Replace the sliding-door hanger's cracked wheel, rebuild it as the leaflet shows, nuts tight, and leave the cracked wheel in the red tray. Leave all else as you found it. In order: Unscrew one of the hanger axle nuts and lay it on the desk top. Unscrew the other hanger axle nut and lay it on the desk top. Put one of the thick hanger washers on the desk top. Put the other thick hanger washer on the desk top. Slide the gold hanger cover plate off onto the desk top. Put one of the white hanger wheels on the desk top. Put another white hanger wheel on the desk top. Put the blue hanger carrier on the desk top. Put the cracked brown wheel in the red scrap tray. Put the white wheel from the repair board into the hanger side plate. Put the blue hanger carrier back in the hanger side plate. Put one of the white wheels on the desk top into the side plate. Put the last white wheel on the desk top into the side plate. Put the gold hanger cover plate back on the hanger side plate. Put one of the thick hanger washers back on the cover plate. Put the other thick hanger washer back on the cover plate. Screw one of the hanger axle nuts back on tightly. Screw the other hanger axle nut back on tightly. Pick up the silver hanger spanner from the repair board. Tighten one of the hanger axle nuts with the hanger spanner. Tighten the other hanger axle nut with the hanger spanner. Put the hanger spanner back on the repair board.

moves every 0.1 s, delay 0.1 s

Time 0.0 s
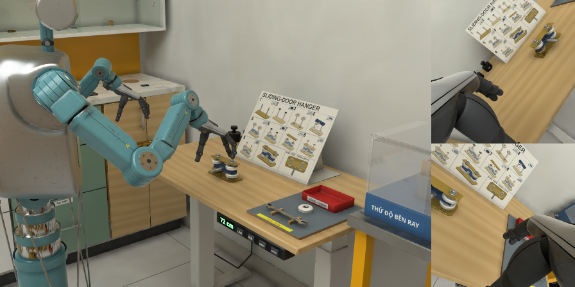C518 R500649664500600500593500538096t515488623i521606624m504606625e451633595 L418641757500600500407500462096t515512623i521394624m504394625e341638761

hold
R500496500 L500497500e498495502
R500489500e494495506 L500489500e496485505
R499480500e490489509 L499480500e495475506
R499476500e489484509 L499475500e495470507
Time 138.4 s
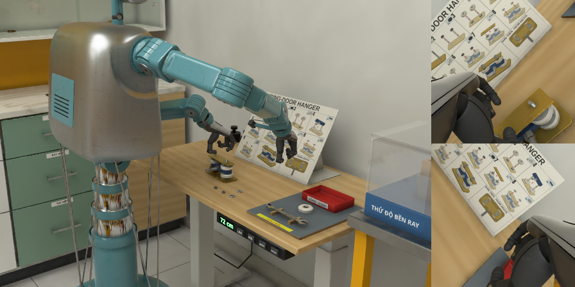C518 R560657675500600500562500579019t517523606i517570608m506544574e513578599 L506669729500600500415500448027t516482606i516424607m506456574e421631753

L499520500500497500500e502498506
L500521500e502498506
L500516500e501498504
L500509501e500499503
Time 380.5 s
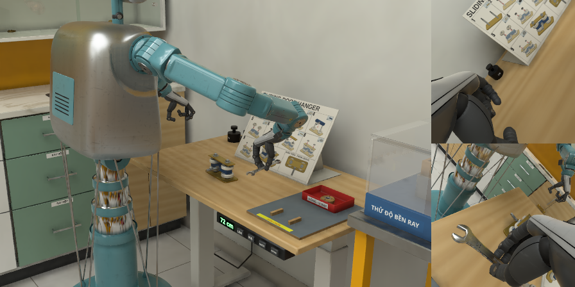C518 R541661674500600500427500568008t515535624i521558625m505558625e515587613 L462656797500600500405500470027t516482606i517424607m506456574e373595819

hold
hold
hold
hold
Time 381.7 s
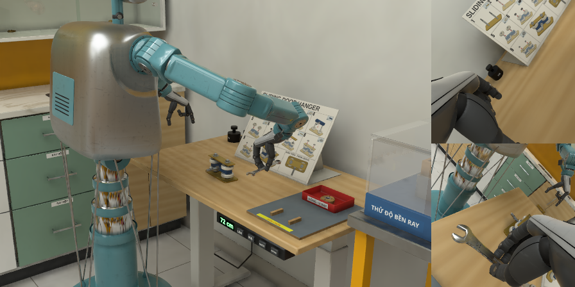C518 R541661673500600500427500568008t515535624i521558625m505558625e515587613 L463656796500600500405500470065t517506624i515396624m506456574e373595819

Lt498504499
hold
hold
L511501482504510501500t500496501i500505501
L523502463507521501500t500490502i500510501
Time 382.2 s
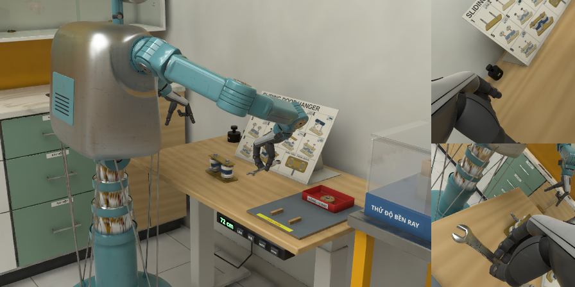C518 R541661673500600500427500568008t515535624i521558625m505558625e515587613 L463656795500600501404500472071t515512623i516397625m506456574e373595819

L529503455509525501500t500489501i500511500
L527503456509525501500t500487500
L527502456509525499500t500490500i500508499e543507491
L526503456509526498500t500489500i500511500
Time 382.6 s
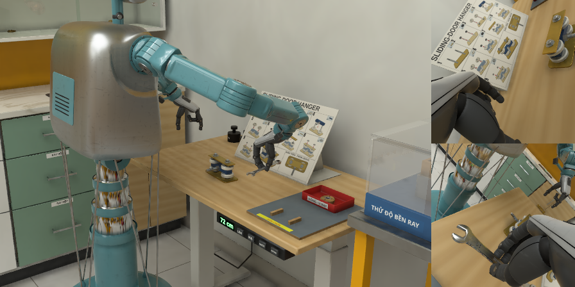C518 R541661673500600500427500568008t515535624i521558625m505558625e515587613 L475657777501599514400500508050t515498625i516410625m506456574e389601816

L526503456509526498500t500488500i500513500
L526503456508525497500t500489500i500512500
L526503457508525496500t500490500i500512500
L526503457507525495500t500491500i500512500
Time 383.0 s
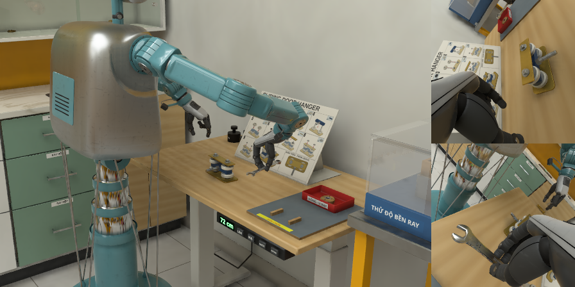C518 R541661673500600500427500568008t515535624i521558625m505558625e515587613 L487658759512596524410500544030t515485625i516425625m506456574e407603811

L525503457507525495500t500491500i500512500e536496482
L525503458507525494500t500490500i500512500e536493481
L525502458506525493500t500489500i500505500
L523502461504524493500t500489500i500504500
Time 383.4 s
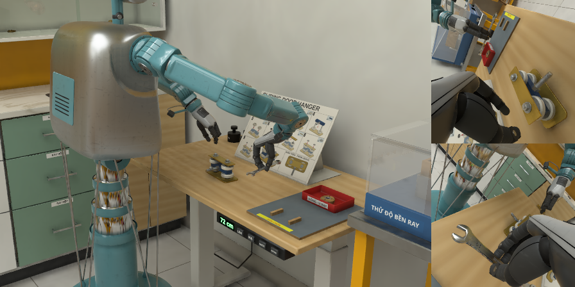C518 R541661673500600500427500568008t515535624i521558625m505558625e515588613 L499660741529592527433499574012t515474625i516439626m506456574e423602803

L515502476502515496500t500496499i501506499
L505501491501505498500t500499500i500502500
L500500499t500499499i500502499
Lt500493498i500505498m500500499
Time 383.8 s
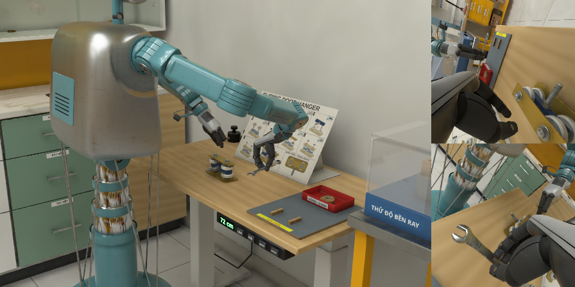C518 R541661673500600500427500568008t515535624i521558625m505558625e515587613 L504660732539589524447500585003t515468624i516443625m506456574e431600797

L500501501t500498500i500499500m500500501
L500511500t500498500i500502500m499500500
L500520499499499501500t501495498i501505498m500500498
L500522498t501488496i502512496m500500497
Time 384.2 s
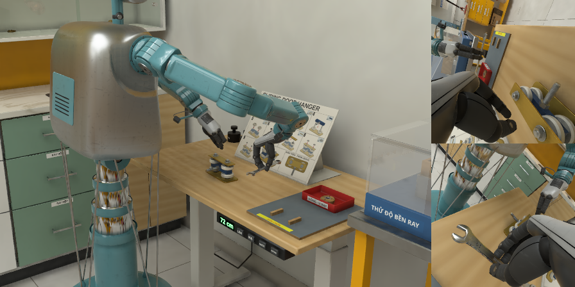C518 R541661673500600500427500568008t515535624i521558625m505558625e515587613 L504663732539589524447500585000t515464624i516445625m506456574e430601796

L500520499500499500500t499501501i499495501m500500501
L500516500t499504502m500500502
L499512501
L499509501
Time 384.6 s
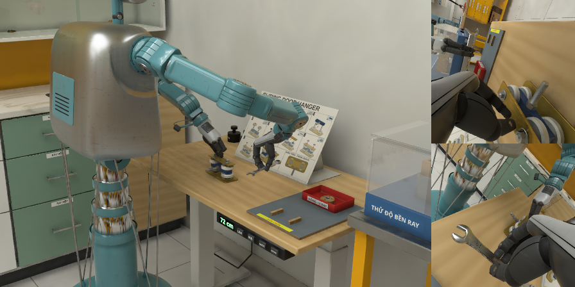C518 R541661673500600500427500568008t515535624i521558625m505558625e515588613 L504671732538589524446500584000t515463624i516444625m506456574e429606794

L498511502
L498515503
L498518503i499496502
L497518504t502501501i499495502
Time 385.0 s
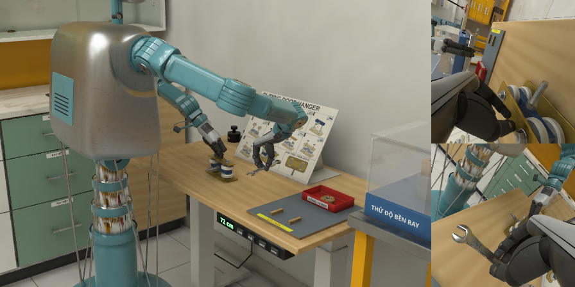C518 R541661673500600500427500568008t515535624i521558625m505558625e515587613 L505671731540589524446502584000t513464624i516445624m506456574e429607793

Lt503501501i499494503
Li499492503
Lt504501500i499491502
R501500503 Lt504501500
R499500517500501500500 Li498489502
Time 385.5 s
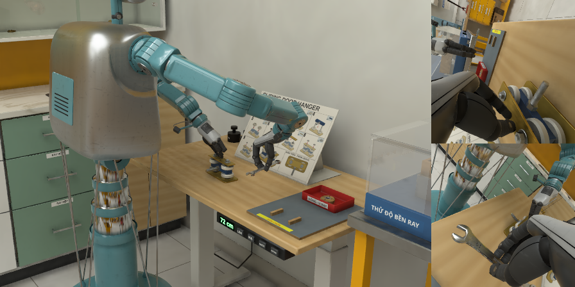C518 R541661673500600500427500568008t515535624i521558625m505558625e515588613 L505671731541588523446502584000t513464624i516446624m506456574e428608793

R496500533500502501500 L497518504t505502501
R494500541500502501500 Li498489503
R494500542500503501500 Li498488504
R494501541 Lt506502501i498487504
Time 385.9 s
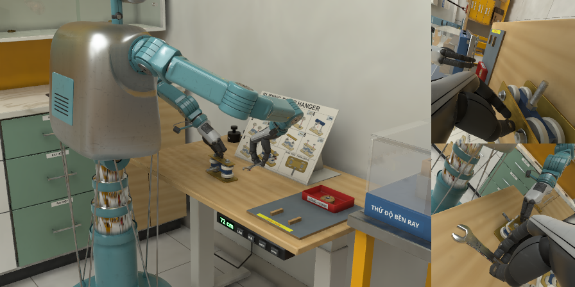C518 R538661686499600500428499570008t515535624i521558625m505558625e517591618 L505671731541588523446502584000t513464624i516445624m506456574e428608793

R494501541500502501500 Lt506503501
R494501541500503501500 Lt506502501i498485503
R495500541 Li498484503
R495500541501503500500e506506527 Lt507503501
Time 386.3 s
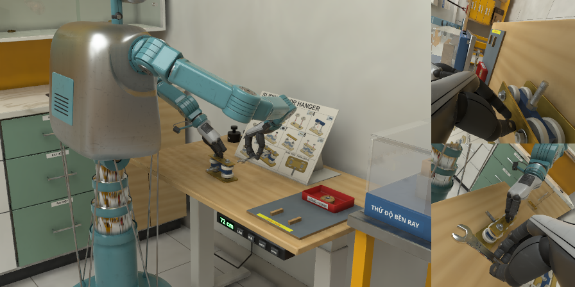C518 R535661703498600500431499572008t515535624i521558625m505558625e520596629 L504671731541588523446502584000t514464624i516445625m506456574e428608793

R495500541501503501500e506505528 Li498483503
R494501541500502501500e504506530
R494502541500502501500e502507531 Li497482503
R503501493500500500500e499499494 L502501500500500500500
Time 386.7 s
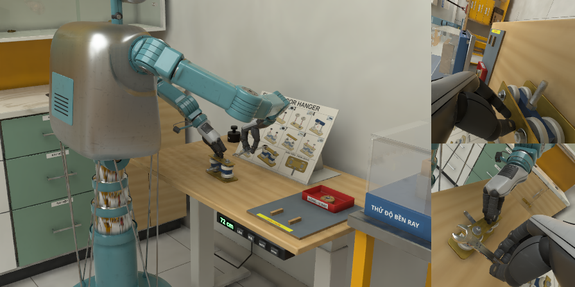C518 R532661721497600500434498575008t515535624i521558625m505558625e522599641 L504671732540588524446502584000t514463624i516444625m506456574e428608793

Re499496480 Lt508504501
L502502499i499492502
Lt504501500i501509499
Lt504499500i502513498
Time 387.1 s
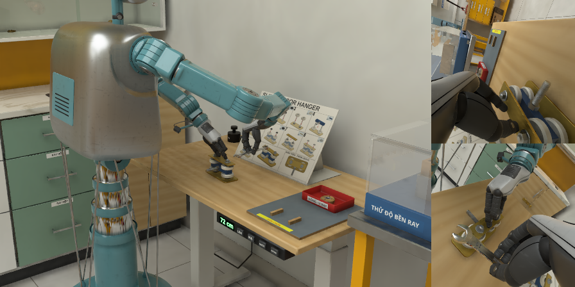C518 R533661717497600500433498575008t515535624i521558625m505558625e522599640 L505670731541588524447502584010t517467625i514428628m506456574e428607794

Lt503500500i502512497
L499507500500500502500
L498512502500499502500t502499500
L497515503500499502500
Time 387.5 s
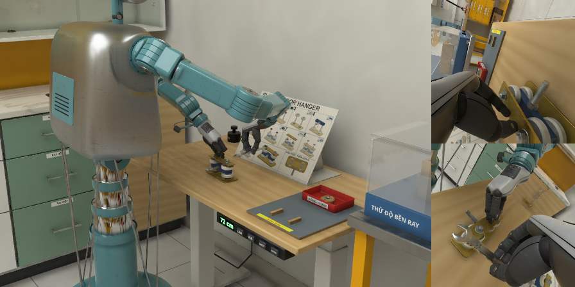C518 R533661717497600500433498574008t515535624i521558625m505558625e522599640 L505671731540588524447501585002t516466625i516442625m506456574e429607793

L497518503500499503500t504499500
L498518504t502496499i500503499
Lt502491497i501509497m500500497
Lt502485495i502513495
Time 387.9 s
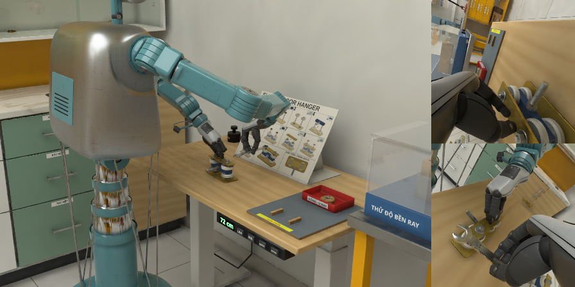C518 R533661717497600500433498574008t515535624i521558625m505558625e522599640 L505671731540589524446502584001t514465624i516443625m506456574e429607793

Li502512496m500500497
R500500503 Lm500500497
R498500517500501500500 L495517506t501495498m500500497
R495500533500502501500 Lm500500497
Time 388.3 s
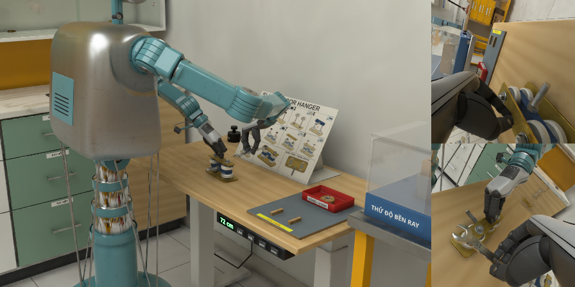C518 R533661718497600500433498575008t515535624i521558625m505558625e522599640 L505671731540589523446503584000t515457622i517447623m506456570e429608793

R493500541500502501500 Lm500500497
R493501540500502500500 Lt501494498m500500497
R495507531 Lm500500497
R497513521500501500500 Lt501497499i501505498m500500497
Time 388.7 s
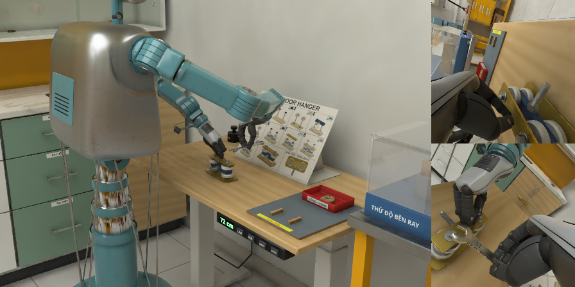C518 R529662734496600500435497576008t515535624i521558625m505558625e522601652 L505671731540589523446503584000t515457622i517447623m506456567e429608793

R499518510 Lt500504502i500498501m500500497
R500519503 Lt500502501i500501500m500500499
R501513500 Lt501497499i501506499
Lt502493497i502509497
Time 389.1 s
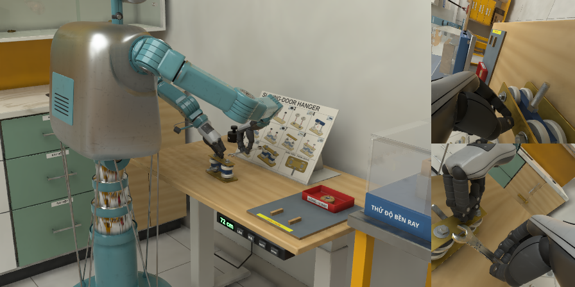C518 R529669737496600500436497577008t515535624i521558625m505558625e520605659 L505671731540589523446503584000t515458622i517446623m507456564e429608793

R501501501 Lm500500499
Lt501494498m500499499
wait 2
R501500501t501518494i500489497m499494498
R502500501
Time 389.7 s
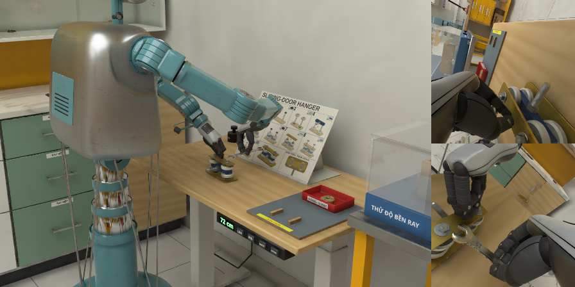C518 R529669737496600500436497577008t515535624i521558625m505558625e520605659 L505671731540589523446503584000t515457622i517447623m507455563e429608793

hold
hold
Lt501495498
hold
R500501500500501501500 Li501507498
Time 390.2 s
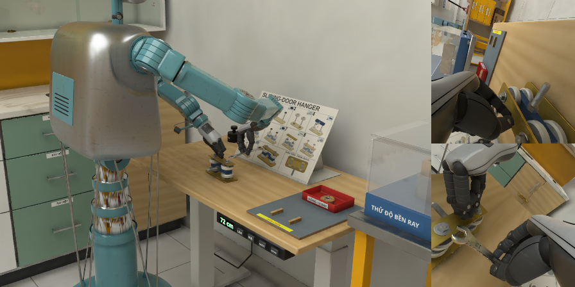C518 R529669738496600500436497577008t515535624i522558626m503559625e520605659 L505671731540589523446503584000t515457622i517447623m507455563e429608793

R498503497500503502500
R498504495500504502500 Li501508497
R498503495
R499503497 Lt500507502i499494502m500501508
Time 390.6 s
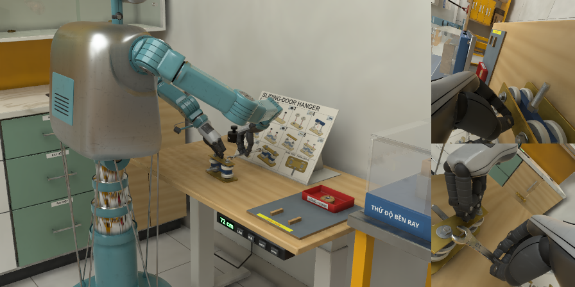C518 R528670736494600501439496579008t515535624i522558626m503559625e520606657 L505671731540589523446503584000t515458622i517447623m507455563e429608793

R499503499 Li499493503
R499503500 Li499493503
R499502498 Lt501505502i499493503
R499502497 Lt501504502i499492503m500500502
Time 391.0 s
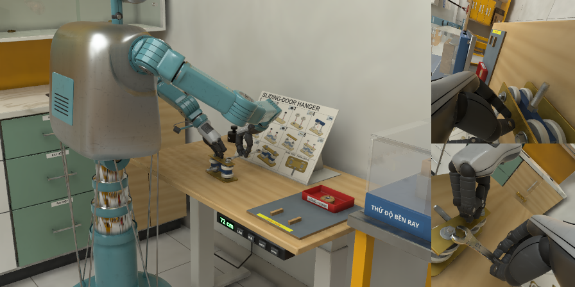C518 R527671735494600501439496579008t515535624i522558626m503559625e519606656 L505671731540589523446503584000t514462623i516445624m507456571e428608793

R499501497 Lt501504502i499491503m500500502
R499501498 Lt501505502
Li499490502m500500502
Lt502505501i498489502
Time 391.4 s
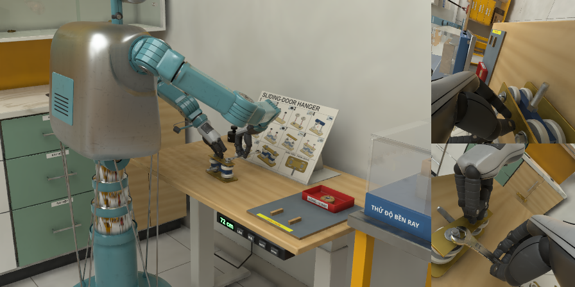C518 R526671734494600501439496579008t514535624i522558626m503559625e519606654 L505671731540589523446503584000t514463624i516445625m507456573e428608793

Lt503505501
Li498489503
L501501500500500500500i498489503
Lt504506501i498488503
Lt503504501
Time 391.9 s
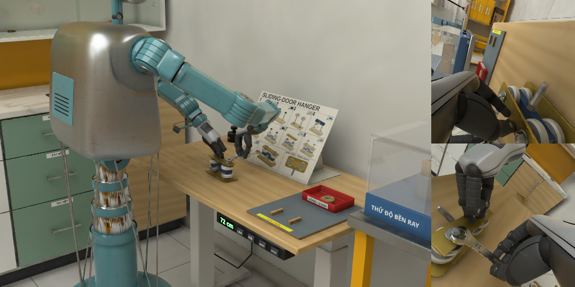C518 R526671734494600501439496579008t514535624i522558626m503559625e519607654 L504670731540589523446503584005t515466625i515437627m507456574e428608794

Li501504499
Lt502500500i501508498
Lt503500500
Rt503517494i499488495m501493497 L500504502500500501500t503499500
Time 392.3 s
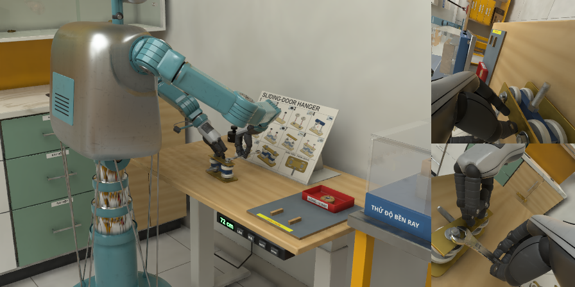C518 R527671734494600501439496579008t514535624i522558626m503559625e519606654 L505670731540588523446502584005t515467625i515440626m507456574e428608793

L499506502
L499509503500500501500t503498500i500501500
L499511503501499502500
L499514504t504498500
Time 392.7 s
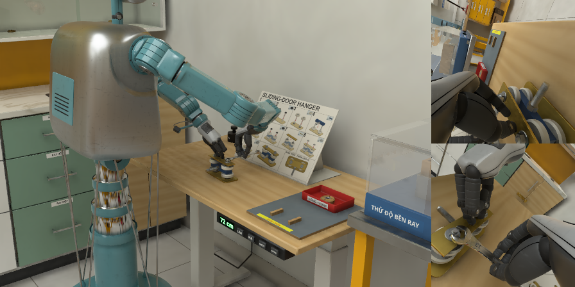C518 R526671734494600501439496579008t515535624i522558625m503559625e519606654 L505671731540589523446502584003t514466625i516441626m507456574e428608793

L498516505
L497518506501499503500t504497500
hold
Lt505497500
